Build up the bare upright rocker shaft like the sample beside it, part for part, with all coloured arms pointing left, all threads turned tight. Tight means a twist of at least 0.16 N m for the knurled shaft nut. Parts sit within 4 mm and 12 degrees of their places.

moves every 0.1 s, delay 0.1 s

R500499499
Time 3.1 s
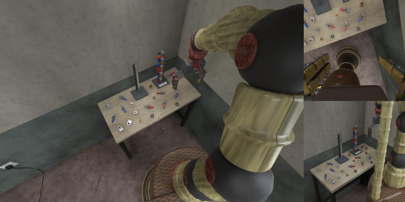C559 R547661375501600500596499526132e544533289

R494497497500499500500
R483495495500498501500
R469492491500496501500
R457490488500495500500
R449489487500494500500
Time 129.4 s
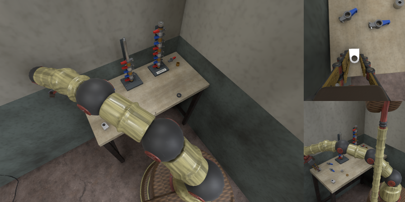C559 R401688371537591521549500413028e461590307

hold
R502484499
R504468499
R510448500500496500500
R519439500500490500500
R527435501500482500500
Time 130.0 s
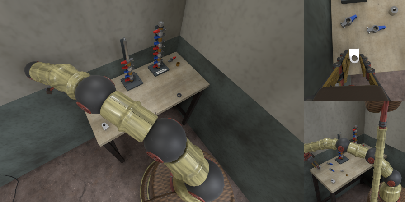C559 R402678371537590521551500414028e464584306

R532436503501476500500
R535439505501472499500
R537441507501470499500
R538444509500469499500
R539445512500469499500
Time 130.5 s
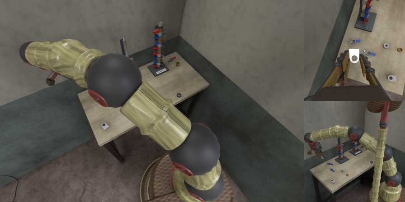C559 R417648374525590536581501442028e486556296

R540445515500469500500
R541447517500469500500
R543449520500469500500
R544451523500469500500
R544453526500468499500
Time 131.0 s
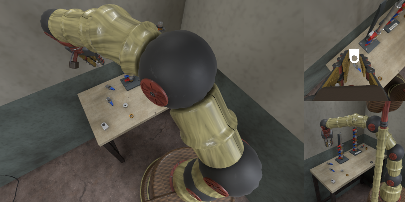C559 R436623382503590543600501492028e513539286

R544456529500468499500
R544461532501470499500
R542466534501473499500
R536475531501480499500
R528484526500487499500
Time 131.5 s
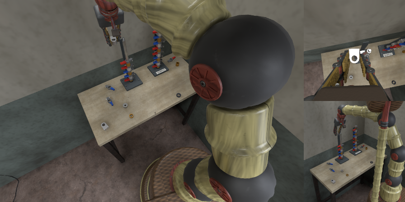C559 R457603397481590538590501543028e527533284

R517497517
R509503508501498500500
R504505501501499500500
R502501499
hold
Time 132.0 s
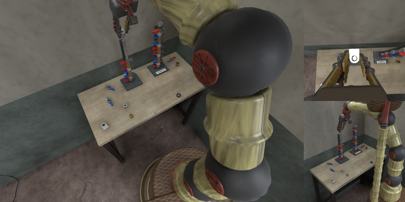C559 R465601405477591536584500554028e529534287

hold
hold
R502503499
R502507499
R501511499
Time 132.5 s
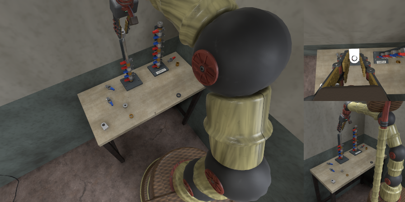C559 R465602405477591536584500554028e529534288

R501510499
R501510499
R502508499
R502504499
hold
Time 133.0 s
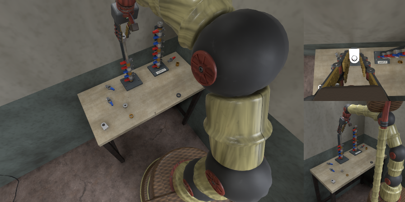C559 R465607405477590536584500554028e529534288

hold
R501501499
R501502500
R501504500
R501504499
hold
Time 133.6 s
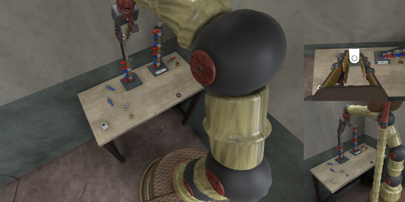C559 R464609405477591536584500554028e528535289

hold
hold
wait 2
R501497499
hold
hold
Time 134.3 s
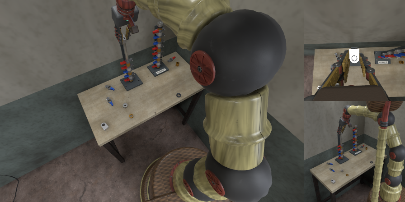C559 R464610405477591536584500554028e528535289

hold
R502509499
R502522498
R502538498
R502546498
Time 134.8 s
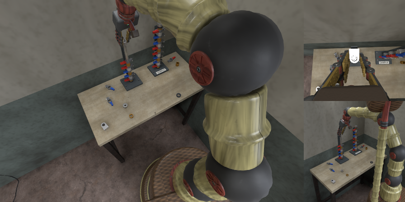C559 R464615405477590536584500554028e528535289

R502547498
R502543499
R502531499
R501521499500501500511
R501509499
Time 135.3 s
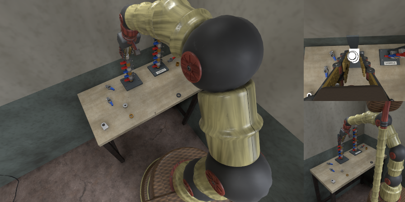C559 R464636405477590536584500554028e526539293

R501504499
hold
hold
hold
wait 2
R506491492
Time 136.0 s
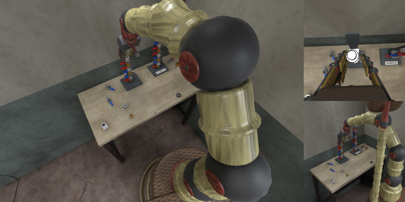C559 R464638405477590536584500553039e526539294

R510483484500499500500
R512480476499497500500
R510487472498493499540
R505500468497484498540
R499510464496475497540
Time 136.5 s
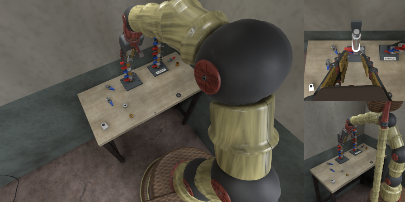C559 R468633396476591533581500559039e530536286

R493518463495467495540
R487523466495462494540
R482528470496461493540
R478531473497461493539
R474531475498461493500
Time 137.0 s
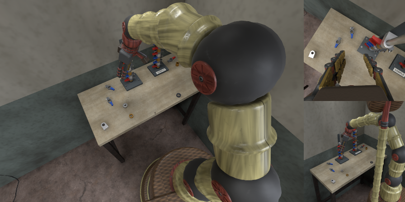C559 R463644379472595511534499594058e529537287

R472532478499461493500
R470532483500462493500
R470534485501462493500
R469535488502462494500
R469536490502464495500
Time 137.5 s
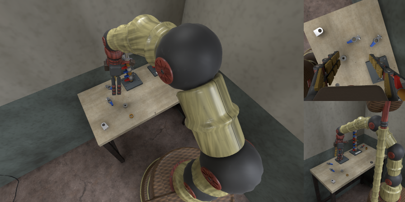C559 R448661370484599495468500595085e516544298

R472536494503471496500
R478535496502480497500
R488529497502490499500
R496521499
R501510499
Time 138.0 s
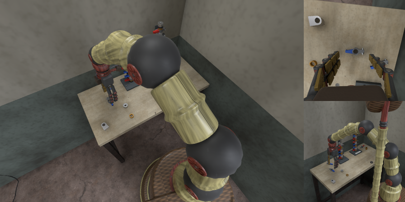C559 R438679367493600493434501576085e503554306

R501502500500500501500
hold
hold
hold
hold
R501505499
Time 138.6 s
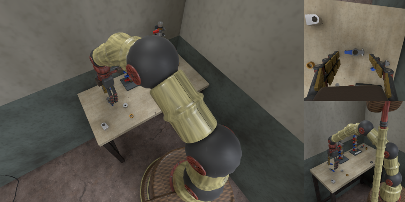C559 R437681368493599493434500575085e501555307

R501512498500501500500
R501518498
R500518499
R501514499
R501508499501500501474
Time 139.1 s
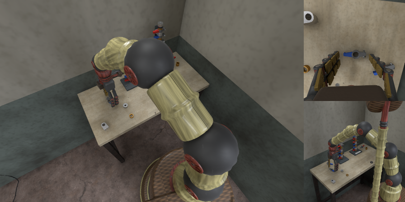C559 R437688367493599493435501576085e500558308

R501502500
R501500499
R501499499500500500500
R501499499
hold
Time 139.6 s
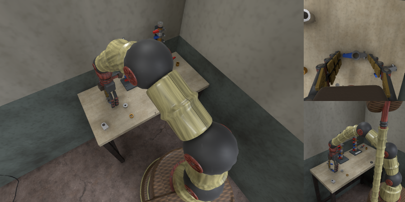C559 R437690367492599494435500576075e499559309

hold
hold
R501485500
R503471500500501500500
R507454501500506500500
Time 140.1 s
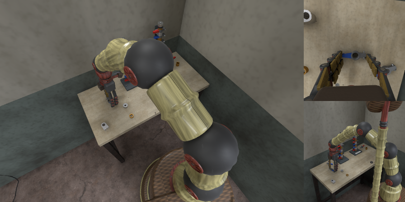C559 R437687367492599494435500576068e500559308

R513446501500512500500
R516440503500520500500
R518439505499526500500
R519440507499530500500
R519441509499531500500
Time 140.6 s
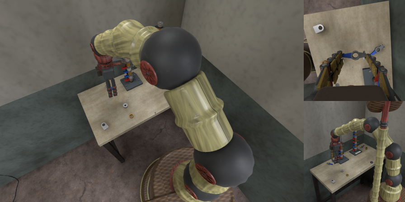C559 R443661369490599496461500592068e509547300

R519442511499532499500
R519442512499532499500
R519443515500532500500
R520444517500532500500
R520446520500533500500
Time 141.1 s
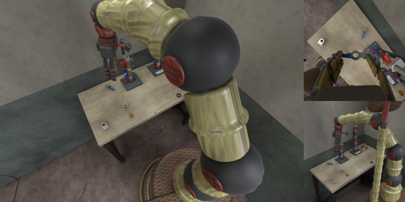C559 R452633375489599502515500599068e519539293

R519448523499533499500
R518451527499533499500
R518454531500533500500
R517459535500531500500
R516465537500528500500
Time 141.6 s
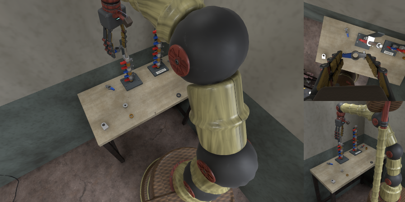C559 R461608389492599506567501574068e521537295

R512477535500521500500
R508488530501514500500
R505499519501507500500
R503505509
R502505502
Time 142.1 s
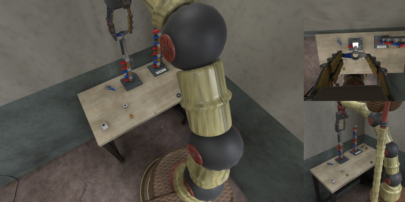C559 R465601403494600508585501553068e519541306

hold
hold
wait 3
R501499499
hold
hold
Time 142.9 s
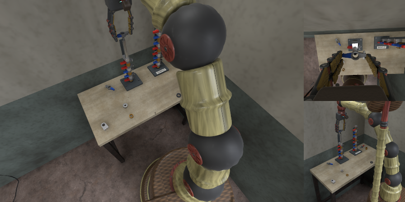C559 R465603404494599508585501553068e518541306

hold
R501503499
R501507498
R501511498
R501510499
R502509499500499500500
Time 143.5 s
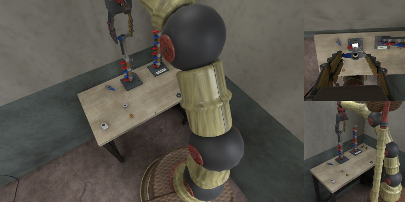C559 R465606404494599508585501553068e518541306

R502508500
R502505500
hold
hold
hold
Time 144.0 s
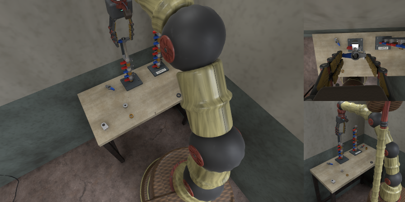C559 R465610404494599508584501554068e519542306

R502507498
R502518498
R502533498
R502541499
R502542499500501499500
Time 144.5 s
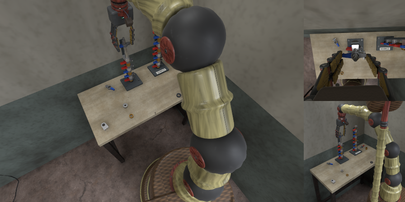C559 R465619404494599508584501554068e519542306

R502537499
R501527499
R501518499500500500512
R501508499
hold
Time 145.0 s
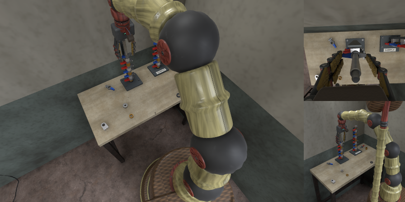C559 R464635404495600508584500554068e517545308

R501499500
hold
hold
hold
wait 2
R506491491
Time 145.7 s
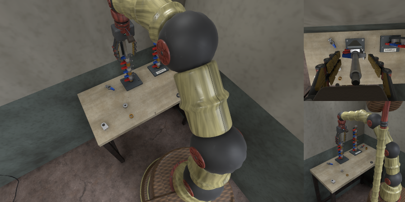C559 R464635404495600508584500554080e517545308

R511484485
R517480484
R523485489500500501462
R536495500501500501500
R549503509502500501500
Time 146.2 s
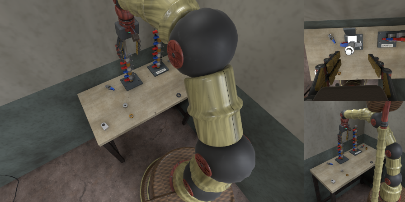C559 R472629399494599509584500554080e522541302

R558510517504500502500
R560514522505500503500
R560518526506501503500
R558521528506501503500
R556523530507501503500
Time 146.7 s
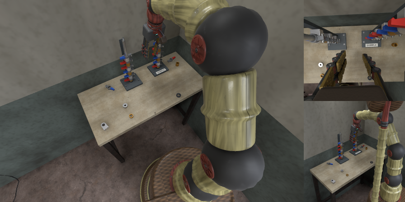C559 R499637410489598516585501553044e531540301

R554525531507500503500
R552526533507500503500
R551529534507500503500
R549531534507501503500
R546534534507501503500
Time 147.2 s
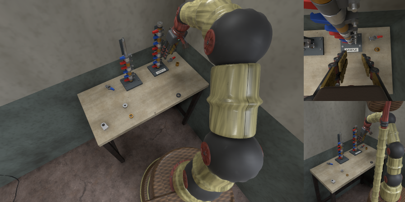C559 R524651426482595526584501554042e540545310

R543536534508501503500
R540540533507500503500
R532540529506500502500
R523540522504501501500
R511533512
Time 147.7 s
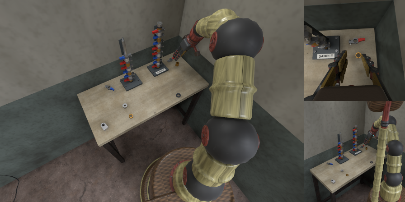C559 R543670442477591534585501553042e549557325

R503524504502500500500
R499512500
hold
R499498500
hold
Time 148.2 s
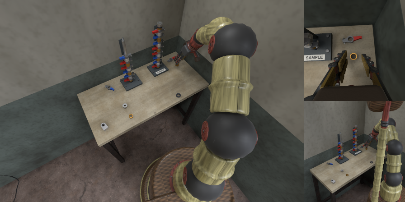C559 R545679445477590536585500553042e551563330

hold
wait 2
R498498499
R497498499
hold
hold
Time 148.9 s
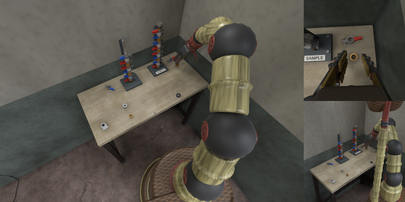C559 R545679445477590536585500553042e551563330

hold
R499504499
R498511499
R498518499
R499518499
R500514499
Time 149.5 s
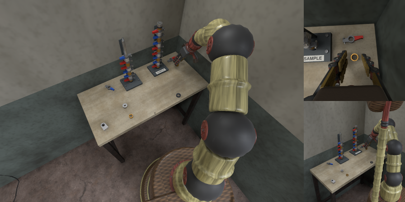C559 R544683445477590536585500553042e551565332

R500508499500501500471
R499503499
hold
hold
R500498499
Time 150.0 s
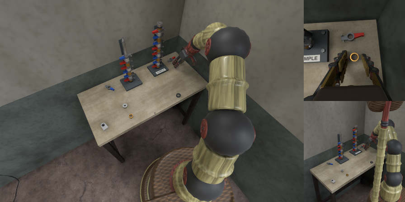C559 R544689445477590536585500553039e551567334

hold
hold
hold
R499486499
R498472497
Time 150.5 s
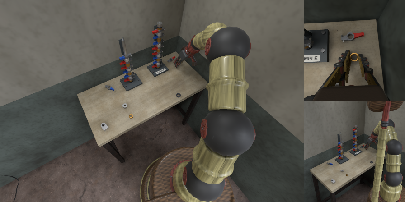C559 R544688445477590536585500552022e551567334

R493455491
R487450482
R479445476
R473445473
R468445472
